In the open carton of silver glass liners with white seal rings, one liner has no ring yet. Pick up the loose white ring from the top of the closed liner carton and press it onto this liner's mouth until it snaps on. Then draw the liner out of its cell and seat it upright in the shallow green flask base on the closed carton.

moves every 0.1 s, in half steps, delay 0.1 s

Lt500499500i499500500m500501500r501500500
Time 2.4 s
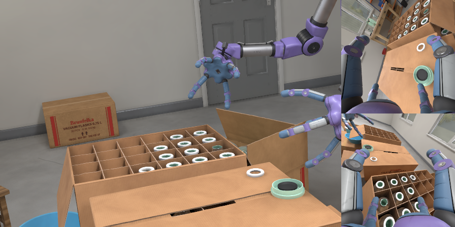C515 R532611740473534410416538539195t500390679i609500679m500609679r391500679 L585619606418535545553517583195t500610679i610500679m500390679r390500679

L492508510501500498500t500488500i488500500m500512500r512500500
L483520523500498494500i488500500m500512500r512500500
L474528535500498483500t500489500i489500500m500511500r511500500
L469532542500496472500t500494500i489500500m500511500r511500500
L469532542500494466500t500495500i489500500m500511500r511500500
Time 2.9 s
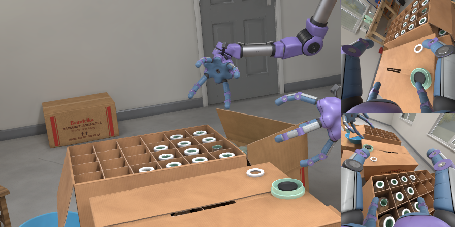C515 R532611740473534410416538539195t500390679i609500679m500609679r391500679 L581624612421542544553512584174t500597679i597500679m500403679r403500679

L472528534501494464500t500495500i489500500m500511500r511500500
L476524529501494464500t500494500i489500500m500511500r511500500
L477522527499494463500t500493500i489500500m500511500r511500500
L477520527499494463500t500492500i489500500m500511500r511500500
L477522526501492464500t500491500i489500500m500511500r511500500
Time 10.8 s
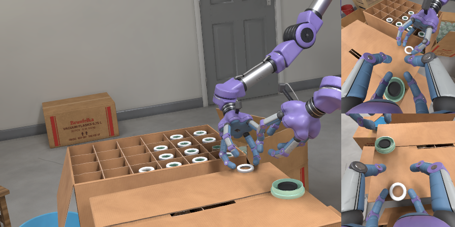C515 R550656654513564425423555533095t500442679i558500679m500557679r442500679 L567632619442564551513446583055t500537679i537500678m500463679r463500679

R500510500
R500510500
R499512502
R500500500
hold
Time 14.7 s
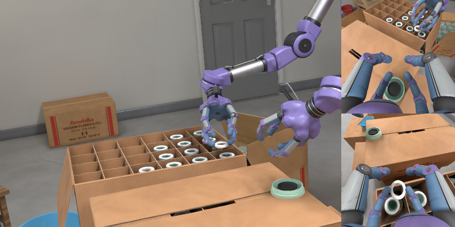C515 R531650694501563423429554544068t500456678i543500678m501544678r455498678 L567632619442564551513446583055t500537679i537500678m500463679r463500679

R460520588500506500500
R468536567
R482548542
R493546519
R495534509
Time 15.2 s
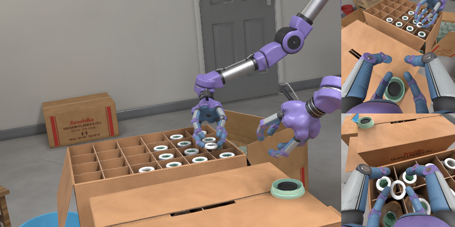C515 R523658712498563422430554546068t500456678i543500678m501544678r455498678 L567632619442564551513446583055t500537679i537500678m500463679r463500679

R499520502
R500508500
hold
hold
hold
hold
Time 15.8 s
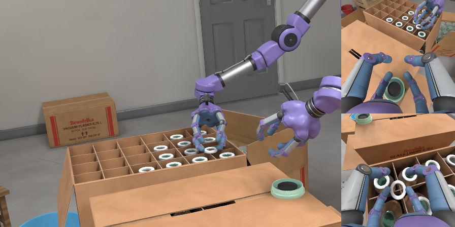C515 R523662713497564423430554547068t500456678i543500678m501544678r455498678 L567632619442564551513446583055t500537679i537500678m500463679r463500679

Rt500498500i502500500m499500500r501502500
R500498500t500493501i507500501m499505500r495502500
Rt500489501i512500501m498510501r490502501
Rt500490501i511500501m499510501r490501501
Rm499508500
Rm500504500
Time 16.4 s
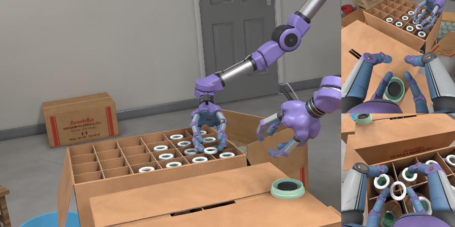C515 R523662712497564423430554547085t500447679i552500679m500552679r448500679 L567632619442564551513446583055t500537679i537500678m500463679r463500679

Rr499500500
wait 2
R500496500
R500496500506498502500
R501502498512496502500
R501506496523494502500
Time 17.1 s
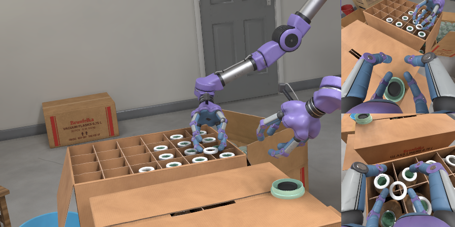C515 R523661713497565424430553547091t500445679i555500679m500556679r445500679 L567632619442564551513446583055t500537679i537500678m500463679r463500679

R501506496531490503500
R503506497535490505500
R502506501533490504500r498501500
R500508504533490504500
R497506507533490504500r494504500 L500500500
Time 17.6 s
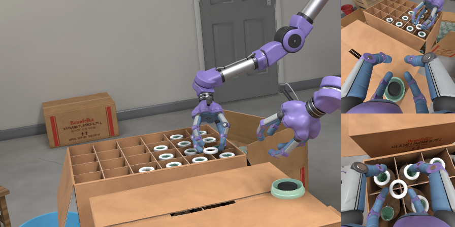C515 R524664712500582442424538553091t500445679i555500679m500556679r448497679 L567632619442564551512446583055t500537679i537500678m500463679r463500679

R501510503531490503500r494505500
R499508502531490503500r495503500
R499508502531490503500r499501500 L500500500
R499506502533490504500r501499500
R499506502533490504500
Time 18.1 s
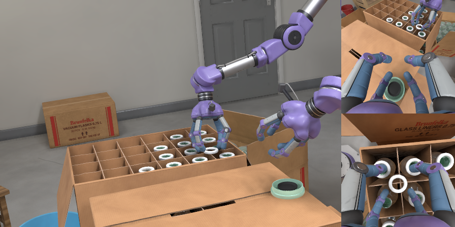C515 R523666714501595468418520554091t500444679i555500679m500556679r442502679 L567632619442564551513446583055t500537679i537500678m500463679r463500679

R499508504535490505500
R499506504532490506500r501499500
R499504502525494503500
R499502502515496501500
hold
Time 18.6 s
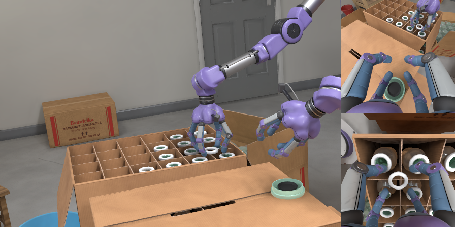C515 R523668716499600495413502550091t500444679i555500679m500556679r444500679 L567632619442564551513446583055t500537679i537500678m500463679r463500679

hold
hold
hold
Rt500509500i492500500m500491500r508500500
Rt500513500i488500500m500488500r511500500
Rt500513500i488500500m500488500r511500500
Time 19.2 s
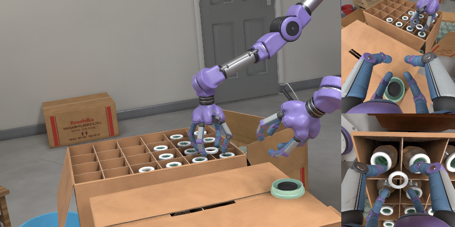C515 R523668717499600498413500549089t500446679i554500679m500555679r445500679 L567632619442564551513446583055t500537679i537500678m500463679r463500679

Rt500513500i488500500m500487500r511500500
Rt500512500i488500500m500488500r511500500
Rt500506500i489500500m500489500r511500500
Rt500505500i494500500m500494500r505500500
Rt500501499i499500499m500500499r501500500
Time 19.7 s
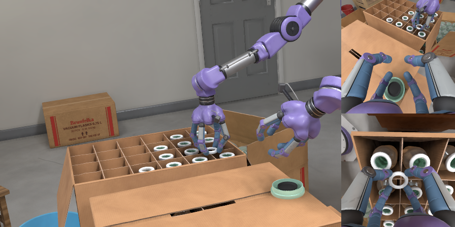C515 R523668717499600498413500549053t500465680i536500679m500538680r462500679 L567632619442564551513446583055t500537679i537500678m500463679r463500679

Rt500505498i495500497m500495497r503500498
Rm500494497
R501496503
R503484508i496500499m500495499r503500499
R507474520
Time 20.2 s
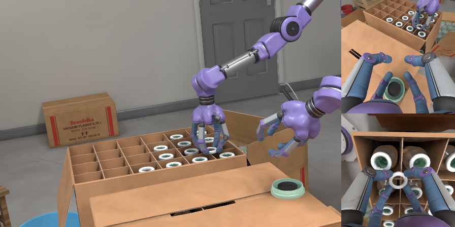C515 R523668717499600498413500549049t500466679i535500678m500536679r463500678 L567632619442564551513446583055t500537679i537500678m500463679r463500679

R516474542r503500499
R524480561
R528496573
R527512575
R521526557
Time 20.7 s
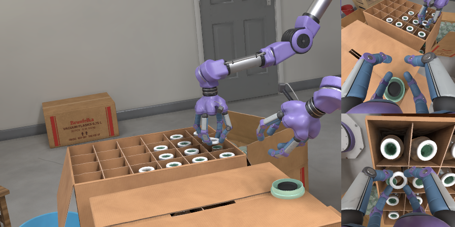C515 R528662729499600498413500549048t500467679i535500679m500535679r464500678 L567631619442564551513446583055t500537679i537500678m500463679r463500679

R512530530
R503522510
hold
hold
R500500500
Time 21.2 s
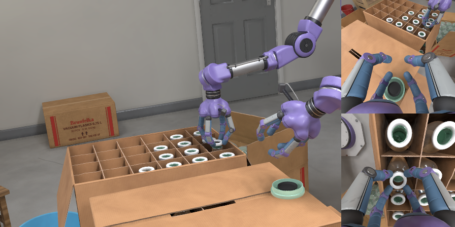C515 R531668737499600498413500549048t500467679i535500679m500535679r464500678 L567632619442564551513446583055t500537679i537500678m500463679r463500679

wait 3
R502506501
R502510501
R502512501
R500510500
R502508501
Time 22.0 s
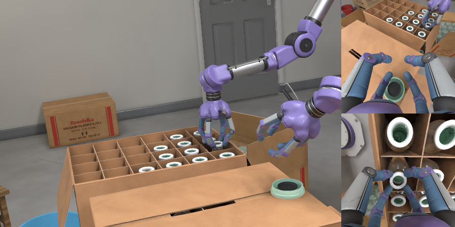C515 R531670737499600498413501549048t500467679i535500679m500535679r464500678 L567632619442564551513446583055t500537679i537500678m500463679r463500679

R500506500
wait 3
Rt500501499i497500499m501498499
Rt500501500i499500500m500499500r501500500
Rt500499500i501500500m500501500r499500500
Rt500497500i503500500m500503500r496500500
Rt500496500i504500500m500504500r495500500
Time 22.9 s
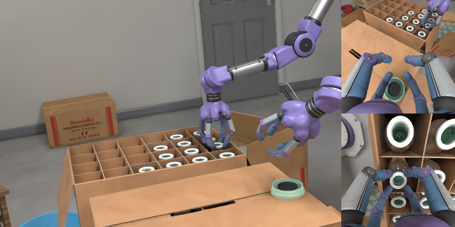C515 R531671737499600498413500549049t500467679i535500679m500535679r464500678 L567632619442564551513446583055t500537679i537500678m500463679r463500679

hold
Rt500497500r501500500
Rt500498500
hold
R499504497t500499500r500500501
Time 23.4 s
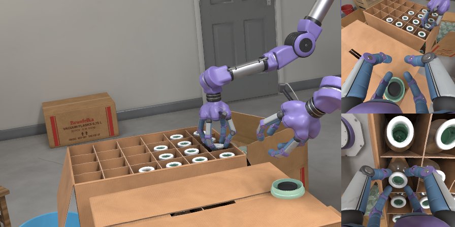C515 R531671737499600498413500549058t500462679i539500679m500539679r461500678 L567632619442564551513446583055t500537679i537500678m500463679r463500679

R496506494
R494504493
R494502493
R502500494
R508498497
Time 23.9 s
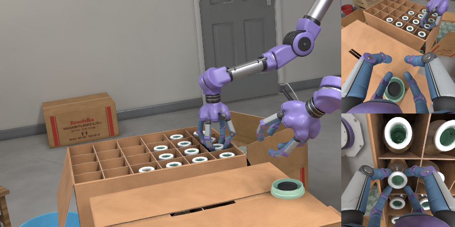C515 R530672736499600498413501549059t500461679i539500679m500539679r461500679 L567632619442564551513446583055t500537679i537500678m500463679r463500679

R506496500
R499492504
R498484506
R500480506
R502488505
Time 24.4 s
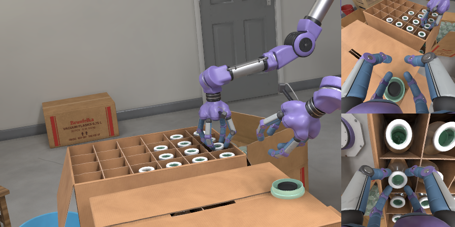C515 R531670736499600498413500549059t500461679i539500679m500539679r461500679 L567632619442564551513446583055t500537679i537500678m500463679r463500679

hold
hold
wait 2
Rt500512500i488500500m500487500r513500500
hold
Rt500512500i488500500m500487500r512500500
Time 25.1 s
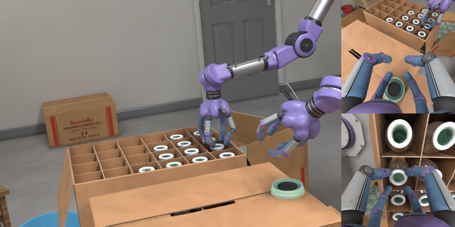C515 R531668736499600498413500549055t500463679i538500679m500538679r462500679 L567632619442564551513446583055t500537679i537500678m500463679r463500679

Rt500510495i484500493m500484492r516500492
Rt500503500i497500500m500497499r503500499
Rt500512494i482500491m500481490r519500490
R500502500t500520488i472500482m500471482r529500482
R500508500t500503498i494500497m500495498r505500498
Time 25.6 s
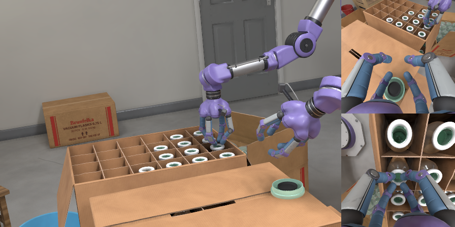C515 R531668736499600498413500549022t500478677i521500676m500520676r480500676 L567632619442564551513446583055t500537679i537500678m500463679r463500679

R500514500t500489506i514500508m500515508r485501508
R500518500i515501508
R500518500
R502520501t500495503m500507503
R504524501t500494503i506500503m500507503r494500503
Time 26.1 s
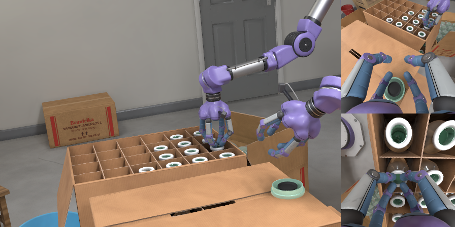C515 R530670736499600498413500549022t500479677i520500677m500520677r479500677 L567631619442564551513446583055t500537679i537500678m500463679r463500679

R506526502t500493504i507500503m500508503r493500503
Ri508500504m500509504r492500504
Rt500492505i509500504r491500504
Rt500491505i510500504m501510504
R507520503t500476505i525500504m501525504r476499504
R507508503t500470504i530500503m501531503r470499503
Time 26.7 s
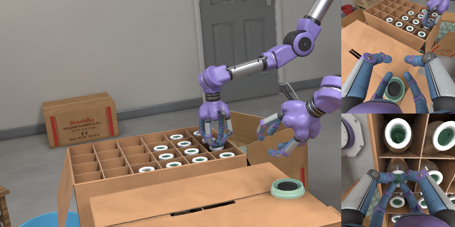C515 R530670736499600497413501549022t500479677i522500677m499521677r479500677 L567631619442564551513446583055t500537679i537500678m500463679r463500679

R506500502t500469503i530500503m501532503r469501503
R504494501t500491499i509500500m500512500r476501502
R502490501t500506498i495500499m500496499r497500500
Rt500509497i489500496m500490497r508500497
Rt500524490i467500485m500467486r536499486
